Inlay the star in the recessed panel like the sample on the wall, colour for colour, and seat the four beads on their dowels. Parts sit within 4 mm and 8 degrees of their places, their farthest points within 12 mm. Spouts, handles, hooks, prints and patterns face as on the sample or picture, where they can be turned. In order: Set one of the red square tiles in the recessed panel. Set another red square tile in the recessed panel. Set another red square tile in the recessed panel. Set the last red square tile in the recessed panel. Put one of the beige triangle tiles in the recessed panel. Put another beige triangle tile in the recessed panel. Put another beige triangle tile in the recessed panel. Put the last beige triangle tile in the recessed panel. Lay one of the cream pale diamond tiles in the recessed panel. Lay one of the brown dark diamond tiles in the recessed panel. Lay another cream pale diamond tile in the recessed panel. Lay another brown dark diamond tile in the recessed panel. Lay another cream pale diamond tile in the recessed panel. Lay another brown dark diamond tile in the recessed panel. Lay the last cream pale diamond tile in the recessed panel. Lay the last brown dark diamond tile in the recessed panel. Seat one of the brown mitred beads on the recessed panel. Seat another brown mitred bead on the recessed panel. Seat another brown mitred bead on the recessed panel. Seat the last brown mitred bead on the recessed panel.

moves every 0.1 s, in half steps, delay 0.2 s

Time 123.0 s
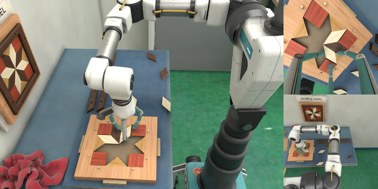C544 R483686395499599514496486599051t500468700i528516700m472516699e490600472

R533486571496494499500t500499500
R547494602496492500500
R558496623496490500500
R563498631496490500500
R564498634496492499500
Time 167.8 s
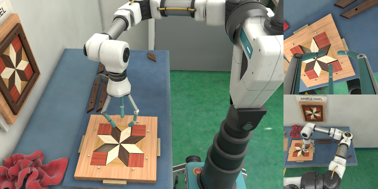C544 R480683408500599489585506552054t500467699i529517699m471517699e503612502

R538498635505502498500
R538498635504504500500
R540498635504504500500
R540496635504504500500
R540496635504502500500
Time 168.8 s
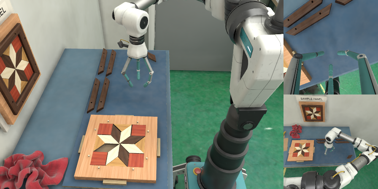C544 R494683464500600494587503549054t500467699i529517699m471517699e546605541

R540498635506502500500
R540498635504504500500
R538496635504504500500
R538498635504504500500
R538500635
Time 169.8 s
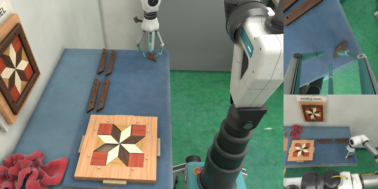C544 R509685519500600499589500545054t500467699i529517699m471517699e591596549

R507516520
hold
hold
hold
hold
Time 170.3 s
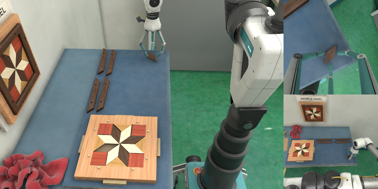C544 R511689525500600500589500545054t500467699i529517699m471517699e594595549

hold
hold
R501496496
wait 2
R501514496499500502500
R501528496
R503532497
R501524498
hold
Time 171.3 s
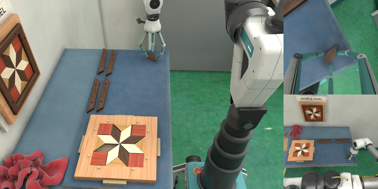C544 R511693524500600500589500545054t500467699i529517699m471517699e593596549

hold
hold
Rt500502500i498499500m502498500
Rt500508500i493496500m507496500
Rt500511500i490494500m510494500
Rt500502500i497498500m503498500
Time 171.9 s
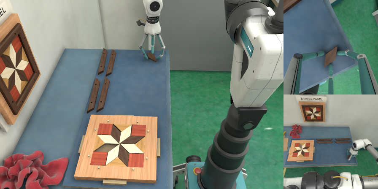C544 R511694524500600500589500545048t500470699i526515699m473516699e593596549

Rt500504499i492495498m507496498
Rt500506498i491494497m508495497
Rt500509498i490493497m508495498
Ri491493498
hold
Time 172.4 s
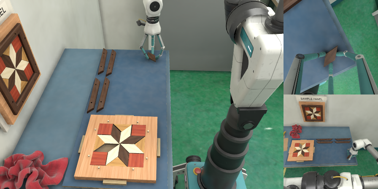C544 R510694525500600500589500545040t500473699i523514699m478513699e593596549

hold
R503480499
R502464494
R496448481500494500500i492492497m506495498
R490442460500486500500
R477448425500476500500
R466458393500468500500
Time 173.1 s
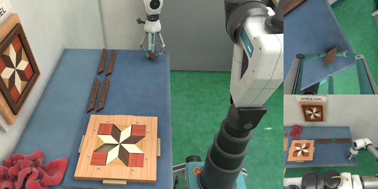C544 R510689523500600500589500546039t500474699i522514699m478513699e593595549

R460474369500464500500t500508498i493491497
R458484359500462500500
R457492357500462500500
R457494355500460500500e372524483
R457496355500460500500
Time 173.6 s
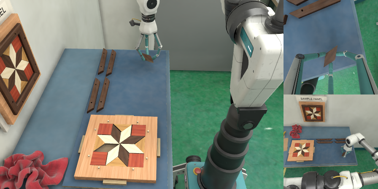C544 R503683502500600500576500565039t500473699i523513699m479513699e575599549

R457496355500460500500
R457498357500462500500m505495499
R457498357500462500500
R457498357499462502500
R457498355499462502500e369516424
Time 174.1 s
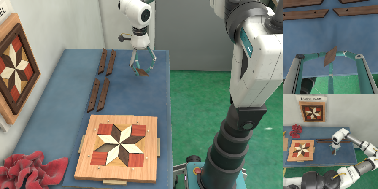C544 R495683476500600500558500582039t500473699i523513699m479512699e552603543

R457498355499462502500
R457498355498462499500
R457498355498460499500
R459498356500460500500i493491498m504496499
R458496358499460502500
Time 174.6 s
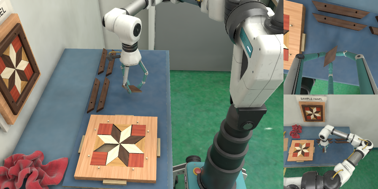C544 R485683444500600500532500595039t500473699i523513699m478512699e519608523

R458496358499462502500
R457498357499462502500
R457498357499462502500e427498373
R457498355499462502500
R457498357499462502500
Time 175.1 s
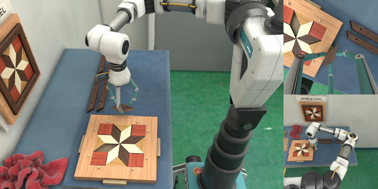C544 R476683416500600500505500600040t500473699i523513699m478512699e500610498

R458504358499462502500
R460510365499462502500m503495498
R467518386499466502500
R477522416499472502500
R487518450499482502500
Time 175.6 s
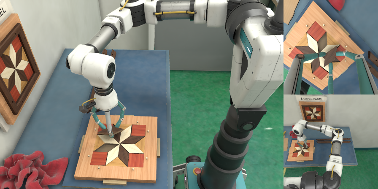C544 R468683390500600500481500598039t500473699i523513699m478512699e492609476

hold
hold
hold
hold
hold
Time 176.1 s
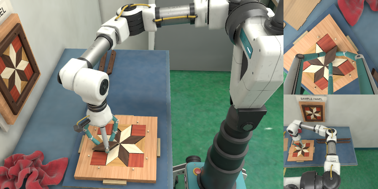C544 R464687379500600500469500595040t500473699i523513699m478512699e490610465

hold
R503498499
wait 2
R504502500503496499500
R504504500507494498500
R503508499
R501508498t500507499i494494498m502497500
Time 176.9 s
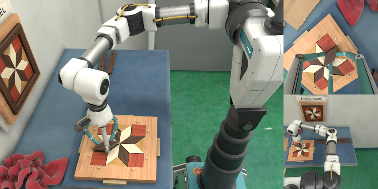C544 R465687380500600500468500595040t500473699i523513699m478512699e490611465

Rt500502500i498498500m501499500
R503502499t500499500i501500500m499500500
Rt500499500i501500500m499501500
Rt500499500i502501500m498501500
Rt500498500i502501500m498501500
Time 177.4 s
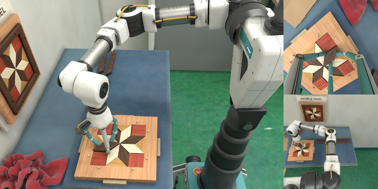C544 R465688380500600503466497594043t500471700i524514700m477513699e490611463

Ri502501500m498501500
Ri502501500m498501500
Rm498502500
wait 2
R503484499
R501472498
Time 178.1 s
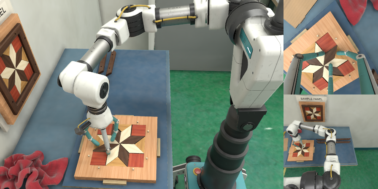C544 R465688380500600503466497594049t500469700i527515700m473515699e490611463

R493472495
R485482494502500501500
R479494494
R477498493501500503500
R482508495501500503500
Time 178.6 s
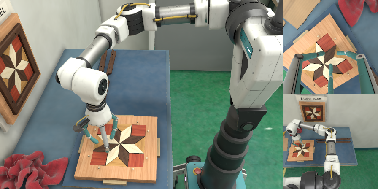C544 R463685380500600503466497594049t500469700i527515700m473515699e489609462

R493514497
R499518497
R501514498
R502508505
R503504510
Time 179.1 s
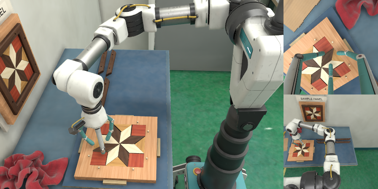C544 R460687379499600504466496594049t500469700i527515700m473515699e489609461

R505500510
hold
hold
hold
R501496496
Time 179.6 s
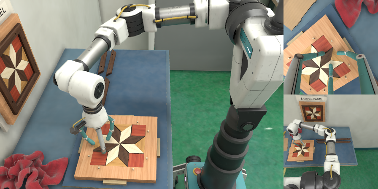C544 R461688381499600504466496594049t500469700i527515700m473515699e489610463

R500494494
R500484494
R500476496
R496478499
R492486499
R487494499
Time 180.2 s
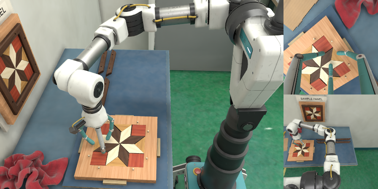C544 R460687380499600504466496594049t500469700i527515700m473515699e489609462

R485498499
R490506498
R494514498
R499518497
R501516498
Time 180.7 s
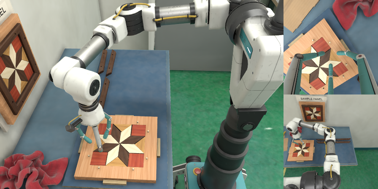C544 R458685380499600504466496594049t500469700i527515700m473515699e489608461

R503510503
R503504508
hold
hold
hold
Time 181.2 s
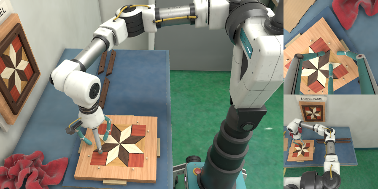C544 R458688381499600504466496594049t500469700i527515700m473515699e489610462

hold
R501496496
R502490494
R502474494
R501460498500498500500t500502500i498499500m502499500
R500462511500490500500t500504499i495497499m504498499
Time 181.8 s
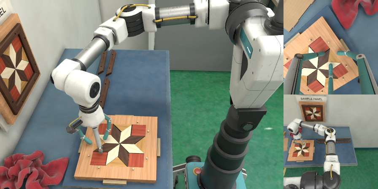C544 R458688381499600504466496594049t500469700i527515700m473515699e489610462

R499476530500480500500t500502500i498499500m501499500
R499490559500468500500
R497498587498458499500m499500501
R493498607498452499500
R494498616498450499500
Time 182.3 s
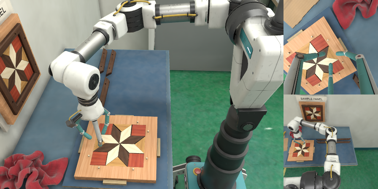C544 R457683385499600503458496591044t500471699i524514699m475514699e490607466

R494498616501450498500
R494498616501450498500
R494498616501450498500
R493498617499448497500
R493498617499448497500
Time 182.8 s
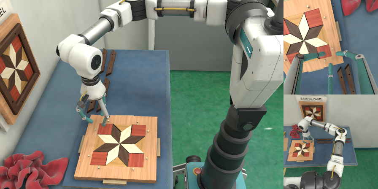C544 R455683410498600502428498569044t500471700i524514700m475514700e496606490

R492498617501448498500
R492500617501450498500
R492502615501450498500
R494508616501450498500
R494516611501450498500
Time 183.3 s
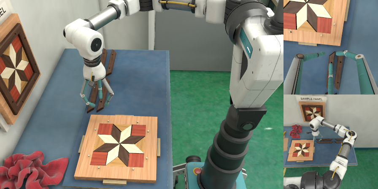C544 R453683434499600501408499539044t500471700i524514700m475514700e506605508

R495530592500454500500
R498538568500462500500
R498532538500476500500
hold
R501504503
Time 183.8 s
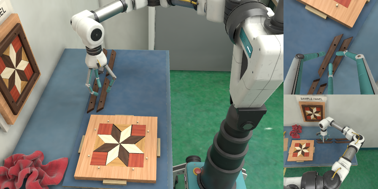C544 R452688453500600500400500509044t500471700i524514700m475514700e514607517

hold
hold
R501512498
R501524498
R501528498
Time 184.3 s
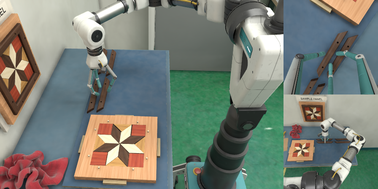C544 R452690455500600500400500506044t500471700i524514700m475514700e514607518

R501520498
hold
R503504497
hold
Rt500503500i497499500m503499500
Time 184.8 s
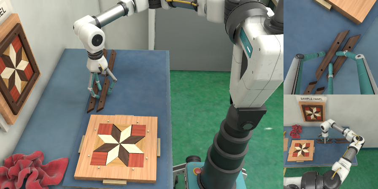C544 R452694455500600500400500506044t500471700i524514700m475514700e514609517

Rt500509500i493496500m508496500
Rt500501500i498499500m502499500
Rt500503499i496497499m504497499
hold
Rt500505499i495497499m505497499
hold
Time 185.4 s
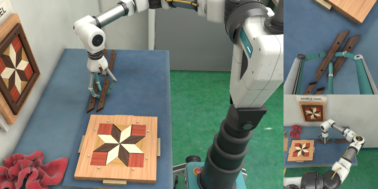C544 R452694454500600500400500506035t500476699i520512699m479512699e514609517

Rm503498499
Ri498497499
Rm502497499
hold
R501488498
R501472498
R500452489
R501434470
R500432438
R499440401
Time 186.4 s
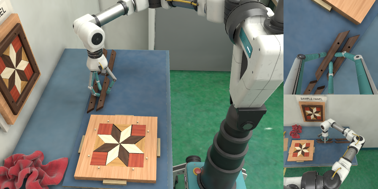C544 R452690454500600500400500506032t500476699i518512699m481512699e513607517

R498456373i499496500m501497500e440482423
R498472356
R498486349
R499494347
R498496345
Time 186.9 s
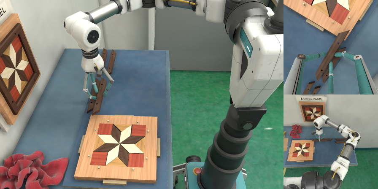C544 R451681433500600500400500506032t500476699i519511699m481511699e502604502

R498498345
R499500347
R498506349
R498514366
R500524393
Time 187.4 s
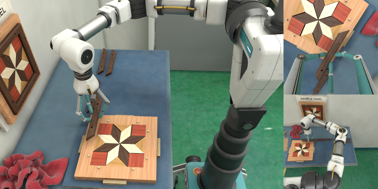C544 R450681406500600501400500506032t500476699i519511699m481511699e493605483

R502524428
R502516462
hold
hold
R503498499
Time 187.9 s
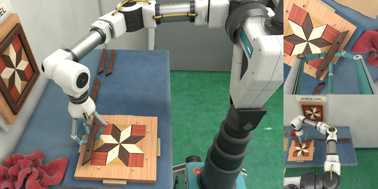C544 R450685385500600501400500506032t500476699i519511699m481511699e489607465

hold
hold
R501502498
R501506498
R501508496
R503508497
